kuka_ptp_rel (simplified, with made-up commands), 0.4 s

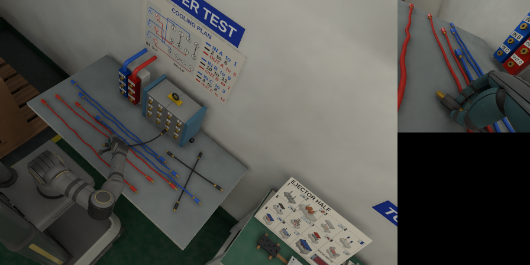R joints 90 84 66 130 -71 29 -21, 375 25 18, -12 23 -97, 71 70 8, 10, tips 13 28 104, 18 53 105, 3 49 105. Torso joints 574. Base. Camera -60 -570 1392, 50 19 -84, 61 -77 19

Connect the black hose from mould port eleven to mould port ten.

PTP_REL {A1 0.27, A2 -0.41, A3 0.96, A4 0.30, A5 0.66, A6 0.55, A7 0.16}
GRIP(0.0)
SET_thumb({thumb_x 1.0, thumb_y 2.2, thumb_z -1.0})
